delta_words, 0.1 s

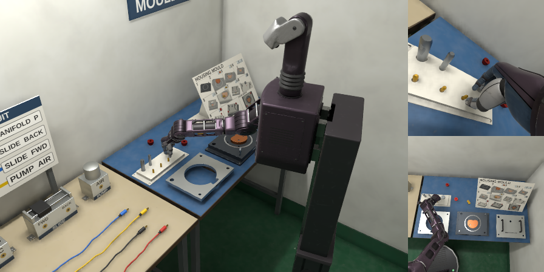R -166 1009 1322, 0 100 -1, -62 1 78, 9, tips 13 24 105, 13 54 105, 5 37 62, -8 34 56, -18 33 50. Base. Camera 1070, 0 57 82, 100 0 0

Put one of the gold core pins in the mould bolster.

R down 2 away 1 tipaway 0 open 1t500500500i500501500m500500500r500500499l501500500 B500500500
